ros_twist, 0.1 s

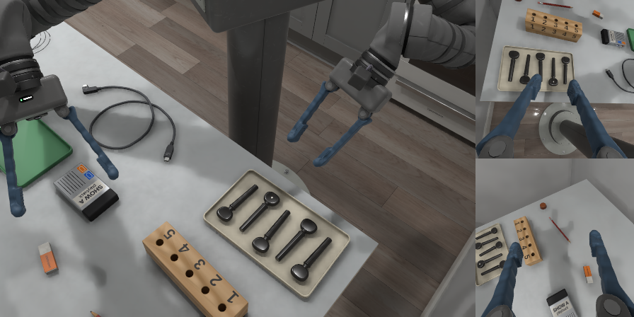R 343 -507 246, 75 1 -66, 3 -100 2, 124. L 388 -101 170, 8 -67 -74, -96 -26 12, 50. Camera 760 -433 795, -52 26 -81, 44 90 1

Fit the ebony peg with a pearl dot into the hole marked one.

right_twist: {linear: {x: 0.000, y: 0.000, z: 0.000}, angular: {x: 0.00, y: 0.00, z: 0.00}}
right_gripper: {position: 0.124}
left_twist: {linear: {x: -0.022, y: -0.110, z: -0.188}, angular: {x: 0.45, y: -0.04, z: 0.15}}
left_gripper: {position: 0.042}
